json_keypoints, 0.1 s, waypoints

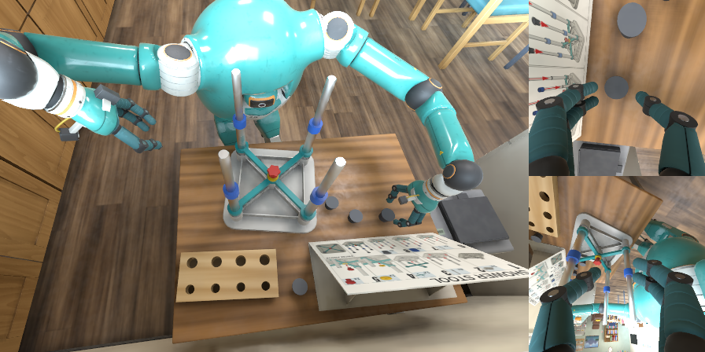R 297 -334 358, -6 48 -87, -99 -13 -1, 44, tips 0 -31 145, 12 30 147, -12 30 146. L 612 255 77, -3 -14 -99, -98 17 0, 52, tips 0 35 145, 12 -34 146, -12 -34 147. Base. Camera 669 -243 787, -40 20 -89, 38 92 4
{"right": {"points": [304.0, -392.0, 463.1, 329.1, -329.9, 358.5, 265.4, -338.1, 358.0], "thumb": [0.0, -31.1, 145.3], "index": [11.5, 30.3, 146.9], "middle": [-11.5, 30.0, 146.4]}, "left": {"points": [614.8, 272.2, 195.5, 575.9, 261.5, 76.9, 647.2, 248.9, 76.7], "thumb": [0.0, 35.4, 145.1], "index": [11.5, -34.1, 146.2], "middle": [-11.5, -34.1, 146.8]}, "base": [0.0, 0.0, 0.000]}

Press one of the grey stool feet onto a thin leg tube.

{"right": {"points": [298.8, -418.5, 471.5, 331.2, -360.3, 366.6, 267.3, -361.2, 365.9], "thumb": [0.0, -30.7, 145.4], "index": [11.5, 30.2, 147.3], "middle": [-11.5, 30.3, 146.5]}, "left": {"points": [614.4, 271.4, 189.7, 575.8, 261.3, 70.8, 647.3, 249.1, 70.8], "thumb": [0.0, 35.6, 145.1], "index": [11.5, -34.0, 146.3], "middle": [-11.5, -34.4, 146.8]}}
